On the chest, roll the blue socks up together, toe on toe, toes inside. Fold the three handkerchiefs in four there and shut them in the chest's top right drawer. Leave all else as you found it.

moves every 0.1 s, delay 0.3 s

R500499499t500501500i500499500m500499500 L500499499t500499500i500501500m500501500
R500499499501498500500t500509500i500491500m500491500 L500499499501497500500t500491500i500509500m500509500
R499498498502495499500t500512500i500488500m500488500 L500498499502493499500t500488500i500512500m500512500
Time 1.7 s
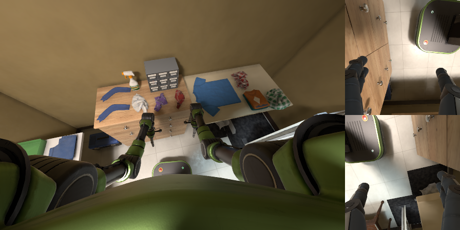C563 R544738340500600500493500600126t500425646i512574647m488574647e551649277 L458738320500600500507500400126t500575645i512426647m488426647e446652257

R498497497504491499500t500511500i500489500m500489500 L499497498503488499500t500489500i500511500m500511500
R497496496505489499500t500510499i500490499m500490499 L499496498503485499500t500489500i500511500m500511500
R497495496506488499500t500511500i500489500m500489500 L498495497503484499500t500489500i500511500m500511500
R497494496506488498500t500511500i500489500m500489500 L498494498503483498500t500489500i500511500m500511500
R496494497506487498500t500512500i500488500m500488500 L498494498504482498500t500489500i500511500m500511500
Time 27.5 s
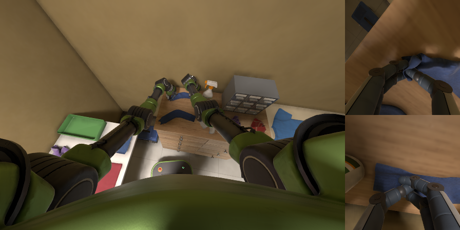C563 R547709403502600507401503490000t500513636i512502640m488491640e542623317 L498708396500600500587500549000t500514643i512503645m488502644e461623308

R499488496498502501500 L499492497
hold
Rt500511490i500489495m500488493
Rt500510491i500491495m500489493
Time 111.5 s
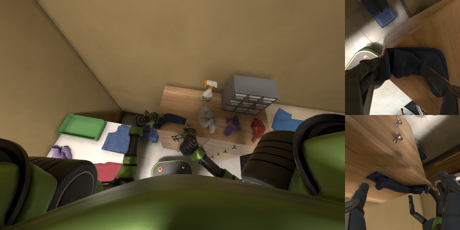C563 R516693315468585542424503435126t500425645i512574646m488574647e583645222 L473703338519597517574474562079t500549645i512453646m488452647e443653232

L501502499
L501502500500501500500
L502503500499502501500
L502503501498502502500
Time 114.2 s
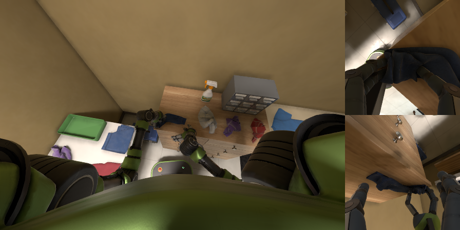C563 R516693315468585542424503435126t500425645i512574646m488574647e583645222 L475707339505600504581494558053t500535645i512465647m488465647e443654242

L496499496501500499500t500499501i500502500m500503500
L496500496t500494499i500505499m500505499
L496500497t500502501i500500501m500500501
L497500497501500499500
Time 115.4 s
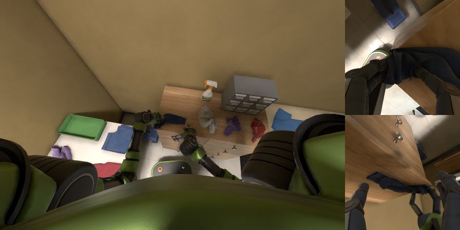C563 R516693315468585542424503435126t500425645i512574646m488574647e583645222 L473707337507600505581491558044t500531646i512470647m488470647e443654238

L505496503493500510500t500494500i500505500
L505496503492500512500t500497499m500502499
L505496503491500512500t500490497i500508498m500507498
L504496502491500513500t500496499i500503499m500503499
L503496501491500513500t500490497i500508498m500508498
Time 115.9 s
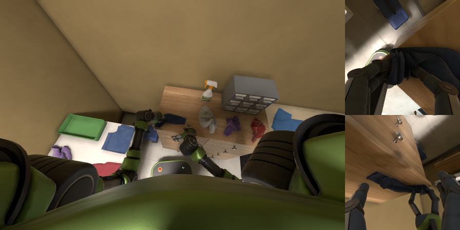C563 R516693315468585542424503435126t500425645i512574646m488574647e583645222 L473707338502600502581498558035t500526646i512474647m488475647e443654241

L502496501491500513500t500504501i500498501m500498501
L502496501490500513500
L503497501491500512500t500506502
L502497501493500509500
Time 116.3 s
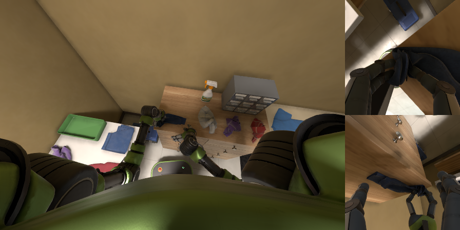C563 R515693315468585542424503435126t500425645i512574646m488574647e583645222 L474706338488599492580514558023t500519644i512479646m488480645e445654249

hold
hold
hold
hold
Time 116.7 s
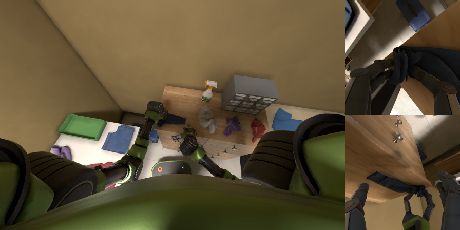C563 R515693315468585542424503435126t500425645i512574646m488574647e583645222 L475705339476596483578529556029t500524645i512477647m488477646e448653257

hold
hold
L502500501497500504500t500495500i500505500m500505500
L504500502493500509500
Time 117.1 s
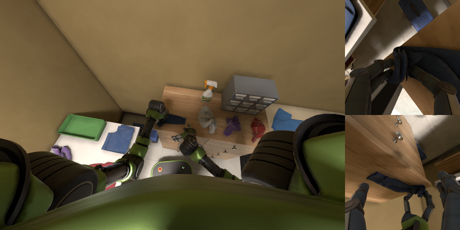C563 R515693315468585542424503435126t500425645i512574646m488574647e583645222 L475705339473594481577533555030t500524645i512477647m488477646e449652258

L506499503490500513500t500495500i500505500m500505500
L506499503489500515500t500499500i500501500m500501500
L506499503489500515500t500494498i500505499m500504499
L505499503489500515500t500497500i500503500m500503500
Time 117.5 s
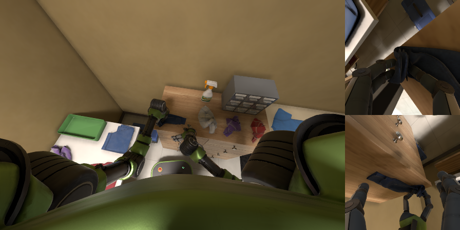C563 R516693315468585542424503435126t500425645i512574646m488574647e583645222 L475705339468592477575539554022t500520645i512481647m488481647e450652260

L504498502490500515500t500494498i500505498m500505498
L503498501490500514500t500500501i500501500m500501500
L503498501491500513500t500494498i500505499m500505499
L502498501492500511500t500502501i500498501m500498501
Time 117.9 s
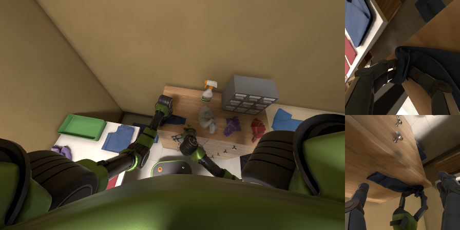C563 R515693315468585542424503435126t500425645i512574646m488574647e583645222 L477705340454582467567557548015t500516645i512484646m488484646e455649270

Li500499501m500499501
Lt500504502
L500499499t500502501
hold
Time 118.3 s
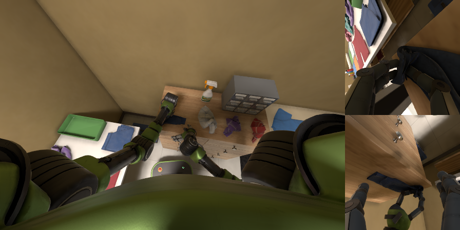C563 R515693315468585542424503435126t500425645i512574646m488574647e583645222 L477704340443571459558570542011t500514644i512486646m488486646e461645278

hold
L501499501501500499500
L503499503502500497500
L505498505503500496500
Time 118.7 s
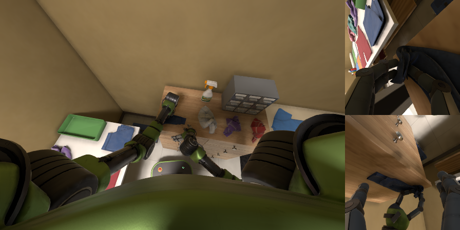C563 R515693315468585542424503435126t500425645i512574646m488574647e583645222 L478704340442570458557572541015t500517646i512484647m488485647e462644279

L507498505504500495500
L507498506505500494500
L508499506505500493500
L507499506506500492500
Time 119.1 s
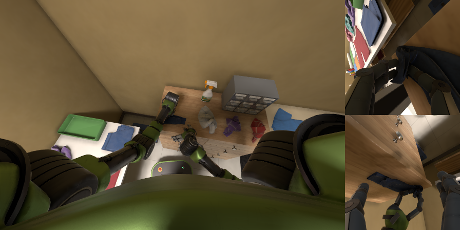C563 R515693315468585542424503435126t500425645i512574646m488574647e583645221 L479703342444572460558569542015t500517646i512484647m488485647e462644279

L508500506506500492500
L507500505507500491500
L507500505507500490500
L506500505507500490500
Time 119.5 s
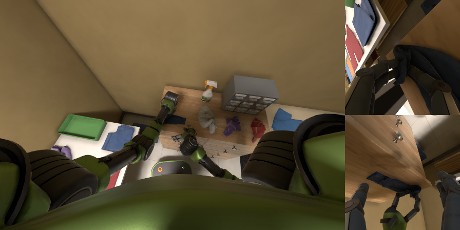C563 R515693315468585542424503435126t500425645i512574646m488574647e583645222 L481703344449578464563562546015t500517646i512484647m488485647e461644279

L506500504507500491500
L504501502505500493500
hold
hold
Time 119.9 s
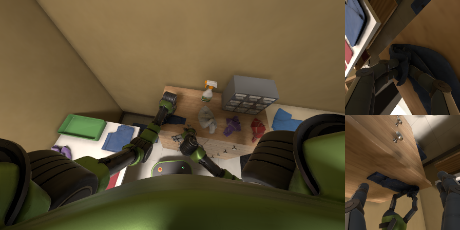C563 R515693315468585542424503435126t500425645i512574646m488574647e583645222 L484704346457585469569553549015t500517646i512484647m488485647e459646276

hold
hold
hold
hold
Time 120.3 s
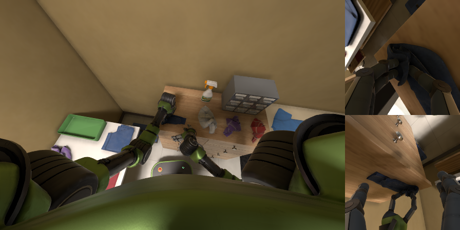C563 R515693315468585542424503435126t500425645i512574646m488574647e583645222 L485704347462588473572547552015t500517646i512484647m488485647e458647274

L499496499501500499500
L499493498501501498500
L500491498502501497500
L501490498502502497500
L503490500503502497500
L504490502503502496500
L506492503503502496500
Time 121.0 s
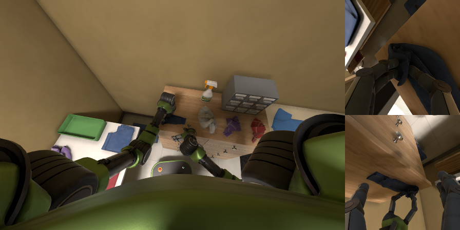C563 R515693315468585542424503435126t500425645i512574646m488574647e583645222 L485703347463589474573545552015t500517646i512484647m488485647e457647273

L506494504503501496500
L507496504503501496500
L507497504502501496500
L508498504502502497500
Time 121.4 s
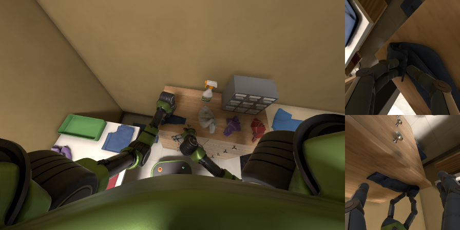C563 R515693315468585542424503435126t500425645i512574646m488574647e583645222 L487700347466591477576541551015t500517646i512485647m488485647e457648272

L507499504502501497500
hold
hold
L501499500
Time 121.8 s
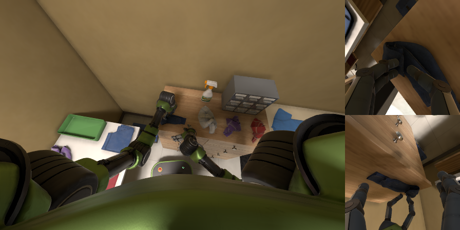C563 R515693315468585542424503435126t500425645i512574646m488574647e583645222 L489699349470593480578536551015t500517646i512485647m488485647e457648272

hold
hold
L503501501501501499500
L505504503502502497500
L508506505503502495500
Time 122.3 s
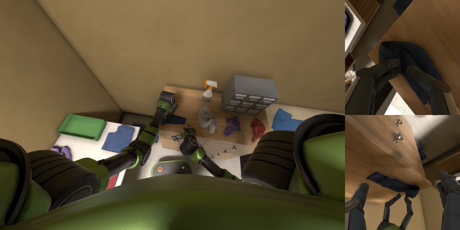C563 R515693315468585542424503435126t500425645i512574646m488574647e583645222 L490699350471594481579534551015t500517646i512485647m488485647e457647272

L510508506504502494500
L511510507504502493500
L511510506505502492500
L509506505505501492500
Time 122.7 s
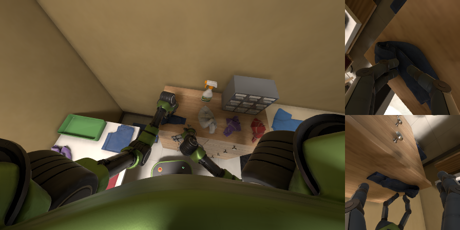C563 R515693315468585542424503435126t500425645i512574646m488574647e583645222 L492700351474595484581531551015t500517646i512485647m488485647e457647273

L507500504505501492500
L504492503505501493500
L503488502504500494500
L501489501503500496500
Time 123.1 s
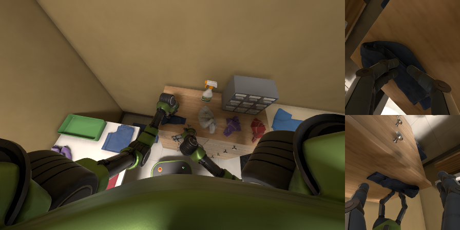C563 R515693315468585542424503435126t500425645i512574646m488574647e583645222 L496703353481598489584522551015t500517646i512485647m488485647e457648272

hold
hold
hold
hold
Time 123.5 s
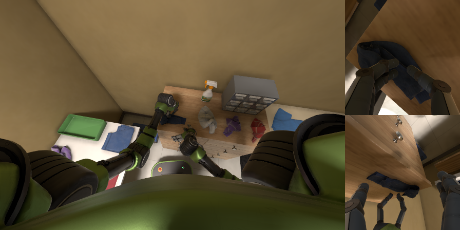C563 R515693315468585542424503435126t500425645i512574646m488574647e583645222 L497700354487599493585515551015t500517646i512485647m488485647e456649270

L495493496501500498500t500503500i500496500m500496500
L491487493502500497500t500512500i500488500m500488500
L486483489503500495500t500520500i500480500m500480500
L483483486503500494500t500518500i500481500m500481500
L481485485504500494500
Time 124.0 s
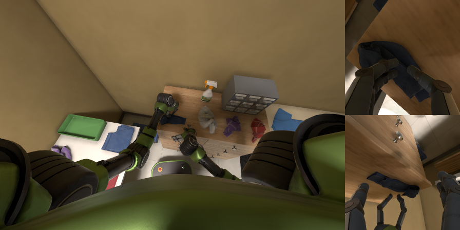C563 R515693315468585542424503435126t500425645i512574646m488574647e583645221 L497699354489599494585513551019t500519646i512483647m488483647e455649270

L479489484503500494500
L479493483503500494500
L478496483503500494500
L479498483503500495500
